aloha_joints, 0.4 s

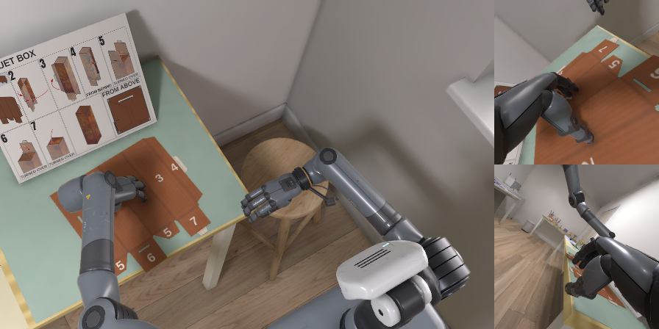R joints 1 30 -10 97 103 -77 -84, 435 -121 54, 2 61 -79, 2 79 61, 42, tips 17 18 124, 26 76 125, 6 76 125, -15 76 121. L joints 45 36 -46 61 92 -62 -68, 629 172 17, 1 -1 -100, -16 99 -1, 89, tips 17 6 123, 28 -99 125, 6 -99 124, -17 -99 121. Torso joints 764. Base. Camera 35 371 1482, 33 -33 -88, -50 -85 13
[0.782, 0.623, -0.795, 1.058, 1.605, -1.084, -1.194, 0.92, 0.017, 0.006, 0.123, 0.028, -0.099, 0.125, 0.006, -0.099, 0.124, -0.017, -0.099, 0.121, 0.015, 0.527, -0.170, 1.701, 1.805, -1.348, -1.468, 0.43, 0.017, 0.018, 0.124, 0.026, 0.076, 0.125, 0.006, 0.076, 0.125, -0.015, 0.076, 0.121, 0.764, 0.000, 0.000, 0.000]

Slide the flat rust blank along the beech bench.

[0.720, 0.659, -0.821, 1.237, 1.562, -1.068, -1.117, 0.92, 0.017, 0.006, 0.123, 0.028, -0.099, 0.125, 0.006, -0.099, 0.125, -0.018, -0.100, 0.121, 0.016, 0.527, -0.170, 1.700, 1.806, -1.348, -1.468, 0.43, 0.017, 0.017, 0.124, 0.026, 0.075, 0.125, 0.006, 0.075, 0.124, -0.016, 0.076, 0.121, 0.763, 0.000, 0.000, 0.000]
